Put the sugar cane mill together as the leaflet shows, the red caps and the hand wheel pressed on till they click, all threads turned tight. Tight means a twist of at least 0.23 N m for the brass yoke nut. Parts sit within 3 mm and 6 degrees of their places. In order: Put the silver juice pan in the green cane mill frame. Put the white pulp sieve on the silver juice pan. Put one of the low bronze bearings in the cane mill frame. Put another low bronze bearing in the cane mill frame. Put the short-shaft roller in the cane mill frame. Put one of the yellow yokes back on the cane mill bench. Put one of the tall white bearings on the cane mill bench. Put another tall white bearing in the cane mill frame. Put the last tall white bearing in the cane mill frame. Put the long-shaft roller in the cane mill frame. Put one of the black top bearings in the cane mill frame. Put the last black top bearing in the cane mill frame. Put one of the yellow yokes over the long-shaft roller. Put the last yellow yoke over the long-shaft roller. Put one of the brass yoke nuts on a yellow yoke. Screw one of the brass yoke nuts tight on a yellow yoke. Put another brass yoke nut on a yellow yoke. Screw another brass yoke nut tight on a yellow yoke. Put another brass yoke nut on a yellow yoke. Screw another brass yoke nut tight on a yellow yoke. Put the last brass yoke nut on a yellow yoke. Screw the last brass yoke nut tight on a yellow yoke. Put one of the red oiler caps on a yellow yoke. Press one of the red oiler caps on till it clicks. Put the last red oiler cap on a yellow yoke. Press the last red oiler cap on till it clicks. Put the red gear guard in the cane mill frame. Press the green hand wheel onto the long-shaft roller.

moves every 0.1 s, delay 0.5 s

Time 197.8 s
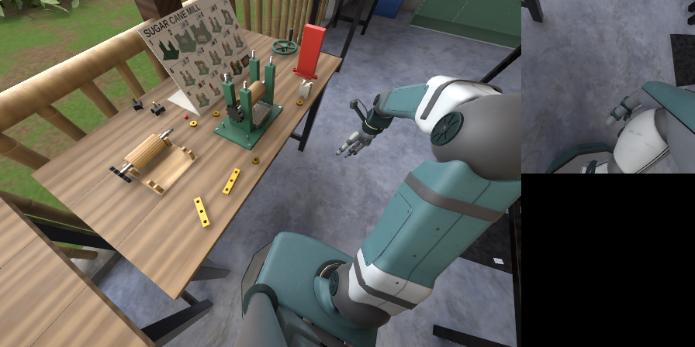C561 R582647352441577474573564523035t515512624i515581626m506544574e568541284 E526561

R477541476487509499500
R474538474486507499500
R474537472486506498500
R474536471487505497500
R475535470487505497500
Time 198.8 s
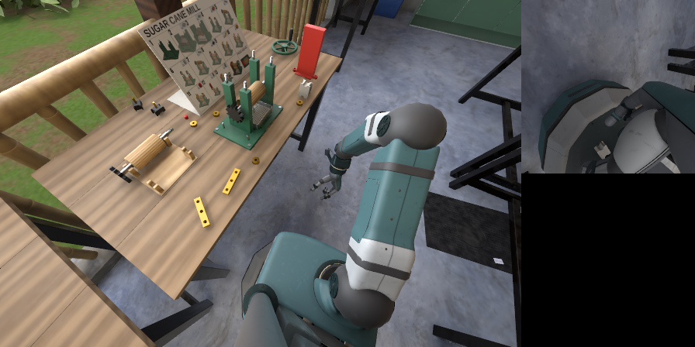C561 R565693328430564467572558462036t515512624i515582626m506543575e569565309 E526561

R481529465489499494500
R481524466490498494500
R482519465492496495500
R483517464493494496500
R485515462494493496500
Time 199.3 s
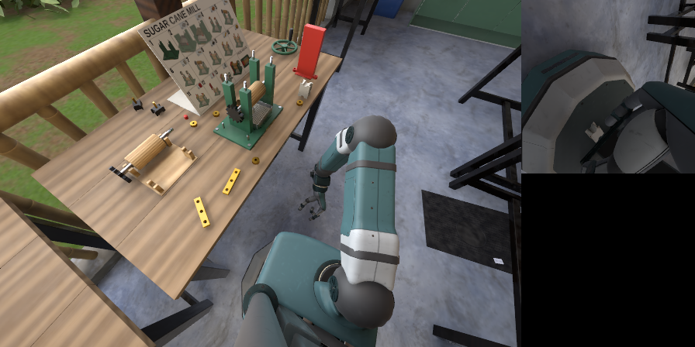C561 R554712310433560456573539443036t515512624i515582626m506543575e563583319 E526561

R487515461493493496500
R491515461493493496500
R495515460494494496500
R499515460494496495500
R502515462494498495500
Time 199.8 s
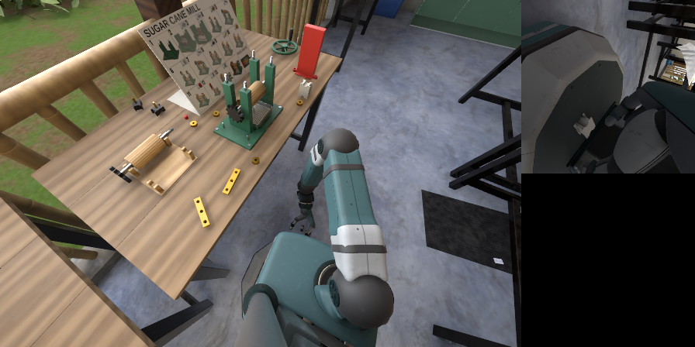C561 R544725291442557442579521442036t515512624i515582626m506543575e551598324 E526561

R504512469495499496500
R504509478497501497500
R503504489498501498500
R501501497
hold
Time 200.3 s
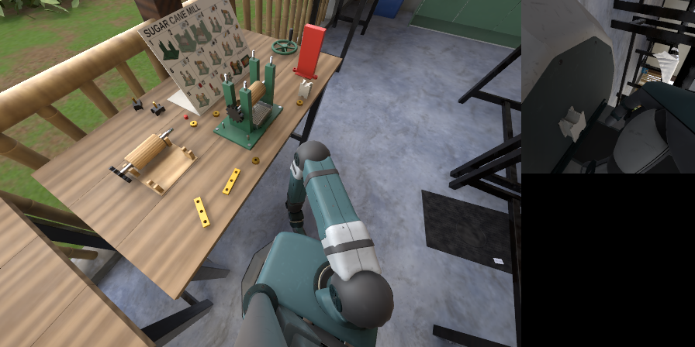C561 R540733269454554429586507450036t515512624i515582626m506543575e537611324 E526561

R500500500
R500501499
R499503496501498500500
R498505493501496500500
R498506491501495499500
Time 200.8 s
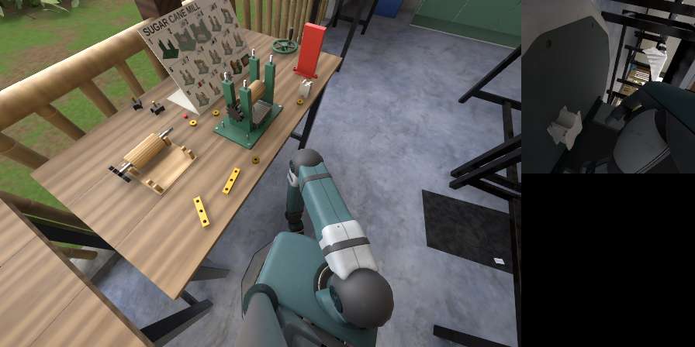C561 R542736259457552426586500450036t515512624i515582626m506543575e536618324 E526561

R499508490501495499500
R500508489501495500500
R500508490502496500500
R501508490502497499500
R502508490501497499500
R502510492501498500500
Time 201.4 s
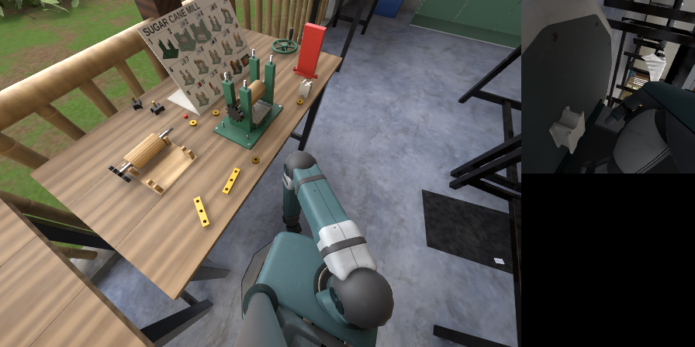C561 R541739255462553424589500455036t515512624i515582626m506543575e531620323 E526561

R502513495
R501515497
R501515499
R500513500
R500510500
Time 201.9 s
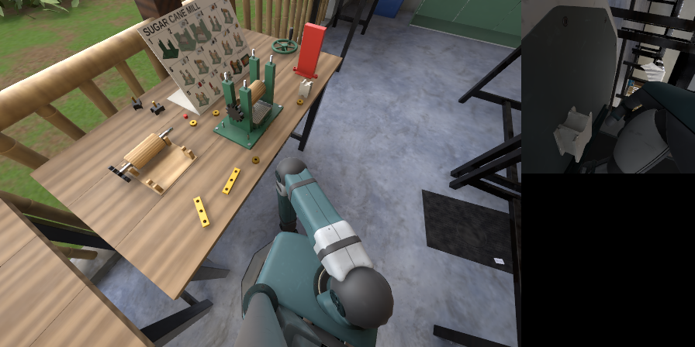C561 R542743250467555423592500461036t515512624i515582626m506543575e525625320 E526561

R500507500
R500506500
R500504500
hold
hold
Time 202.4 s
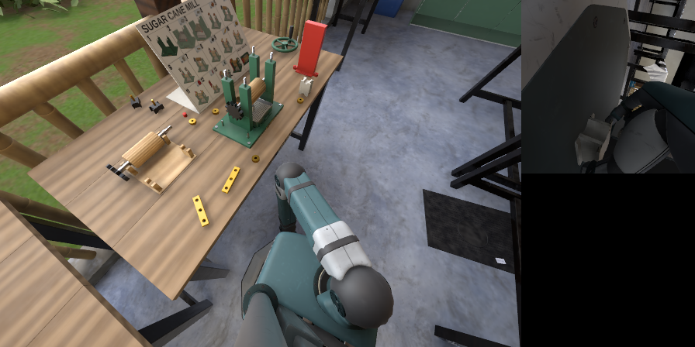C561 R542749249467555423592500461036t515512624i515582626m506543575e525630319 E526561

hold
Rt500505500i500495500
hold
Rt500505500i500495500
Rt500504500i500495500
Rt500504500i500495500
Rt500504500i500495500
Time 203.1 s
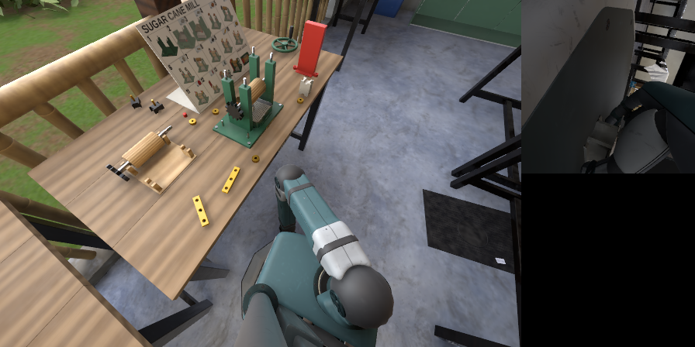C561 R542751249467555423592500461036t515512624i515582626m506543575e525633319 E526561

Rt500504500i500494500
Rt500504500i500495500
Rt500504500i500494500
Rt500504500i500494500
Rt500505500i500494500
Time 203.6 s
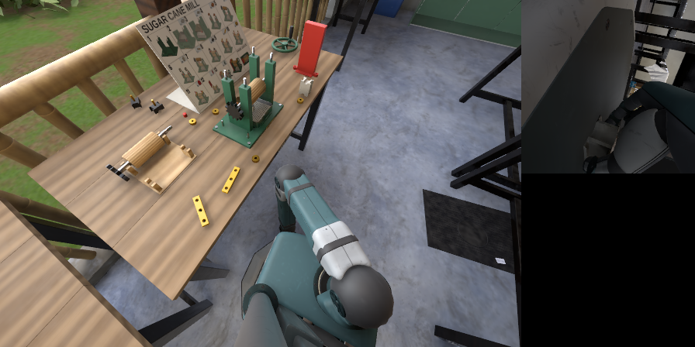C561 R542751249467555423592500461026t515518625i515575626m506543575e525633319 E526561

Ri500495499m500500499
Rt500511497i501489496m500500497
Rt501517495i503482494
Rt501518495i503482494m500500497
Rt501518495i503481494m500500497
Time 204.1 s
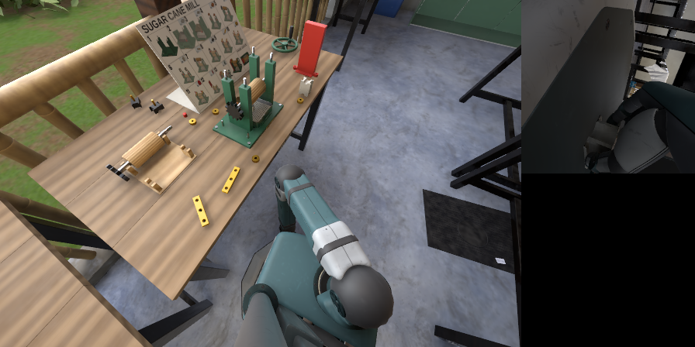C561 R542751249467555423592500461017t516523625i515568626m506543575e525633319 E526561

R500496500m500500497
R500490500m500500497
R500485500m500500497
R500484500
R500484501m500500497
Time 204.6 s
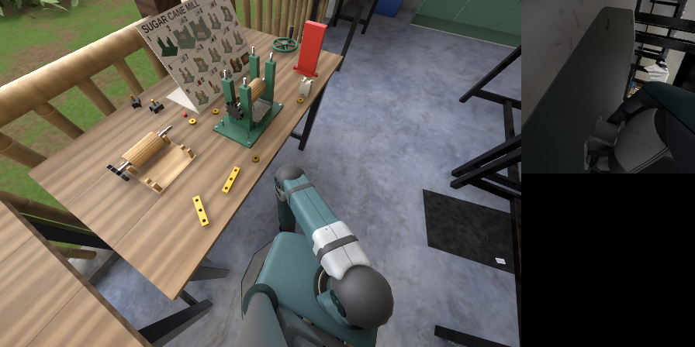C561 R542751249468555423592500461014t516525624i515566625m507544572e525633319 E526561

R500485500
R500489499m500500497
R500495500
hold
Rm500501498
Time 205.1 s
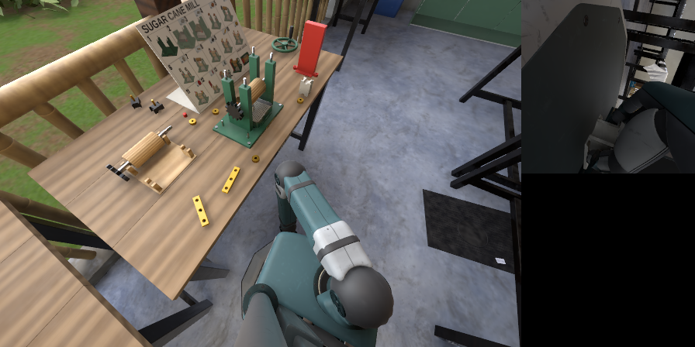C561 R542746249467555423592500461014t516526624i515566625m507544567e524628320 E526561

hold
R499498502
R497496507501498500500
R495495511501498501500
R495494513
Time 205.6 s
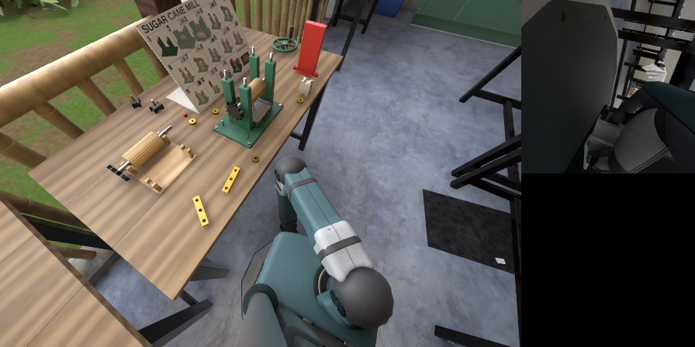C561 R542741249467555423592500461014t516526624i515566625m507544563e524623320 E526561

R496493514500501502500
R497493515501503502500
R498493516501504501500
R499494516500505501500
R501494516501506502500
R503493515501506502500
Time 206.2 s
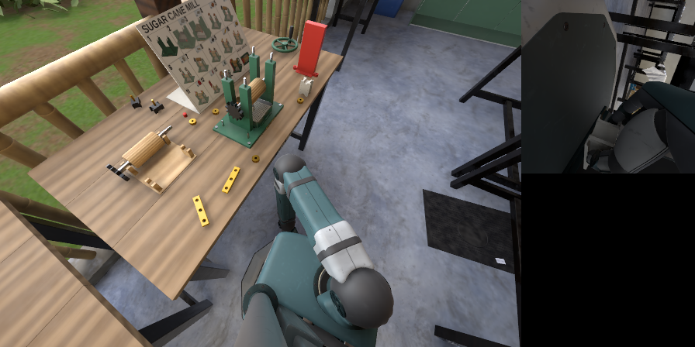C561 R541739252468556423593502463014t516526624i515566625m507545562e523620320 E526561

R503493516501507501500
R505494517501507501500
R506493517501508501500
R507493517501508502500
R507492522502506503500
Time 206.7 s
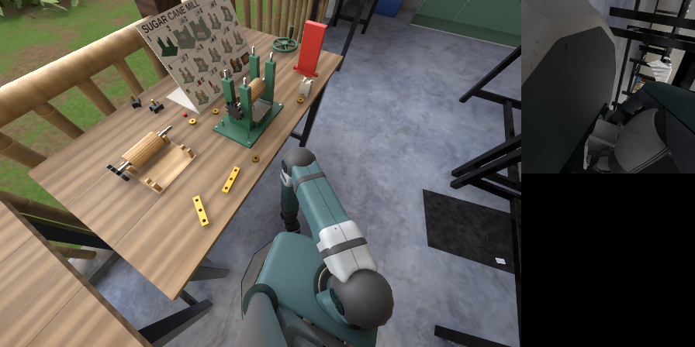C561 R540736261461556427590505456014t516526624i515566625m507545562e530614323 E526561

R506489530505504505500
R507486539509503506500
R509484545511502507500
R512483548512501508500
R515482549513501507500
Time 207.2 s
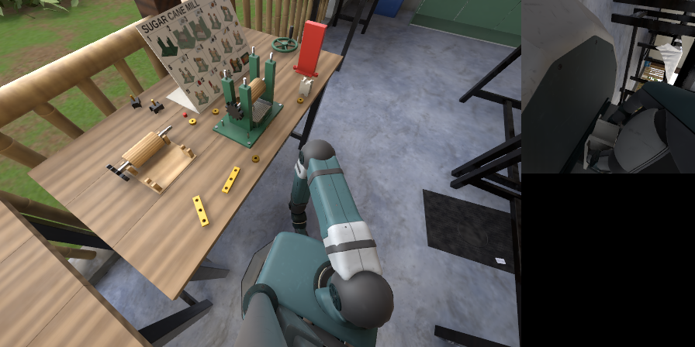C561 R542732271450556434582508444014t516526624i515566625m507545562e543608325 E526561

R519481547514501506500
R521479545515500506500
R521477542516499505500
R520474539517497504500
R519472535518496503500
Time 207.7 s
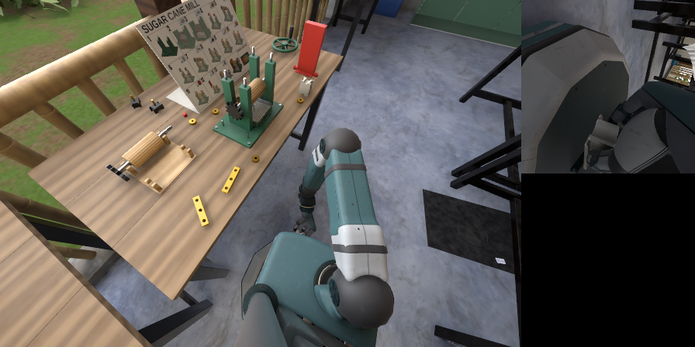C561 R546724292439559447577527442014t516526624i515566625m507545562e555595324 E526561

R517472532518495502500
R516472530518494501500e506466484
R516471529518494500500
R517471528518494499500
R518472528518493498500
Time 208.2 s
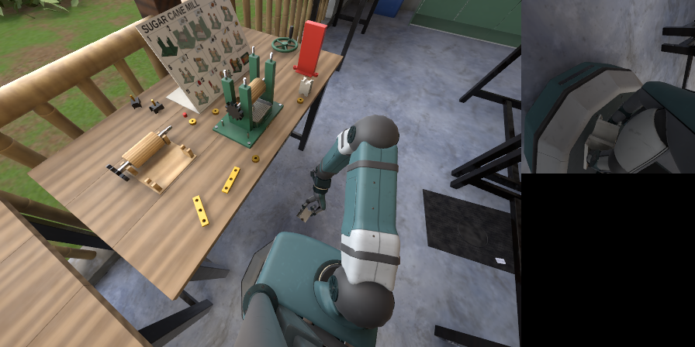C561 R557713317433565464573550454014t516526624i515566625m507545562e565578317 E526561

R519471527518493497500
R519471527518493497500
R518471525517493496500
R516472522517493495500
R514474518517493494500
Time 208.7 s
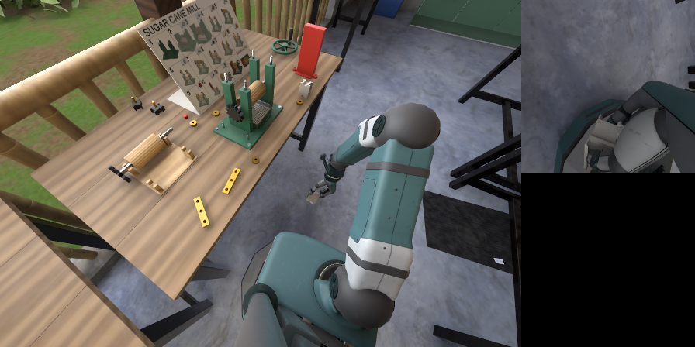C561 R565701332434572479575562479014t516526624i515566625m507545562e569563308 E526561

R510476515516493494500
R507477513516493493500
R505478511516492492500
R502479508516492492500
R499480506516493492500
